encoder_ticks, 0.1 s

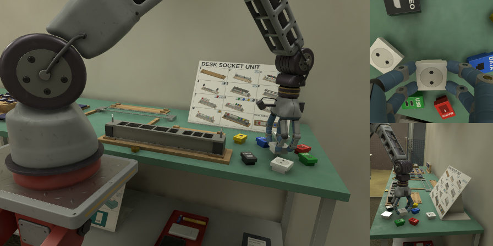R joints 48 44 93 0 43 -71, 695 -456 47, 0 0 -100, 93 38 0, 43, tips 18 -29 146, 18 30 146, -18 29 146, -18 -29 146. Torso joints 392. Base. Camera -65 -368 322, 91 27 -30, 30 -95 4
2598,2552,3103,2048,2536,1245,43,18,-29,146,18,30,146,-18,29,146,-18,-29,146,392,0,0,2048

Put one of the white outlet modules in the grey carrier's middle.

2593,2501,3114,2048,2577,1274,28,18,-16,143,18,10,141,-18,10,140,-18,-10,141,392,0,0,2048
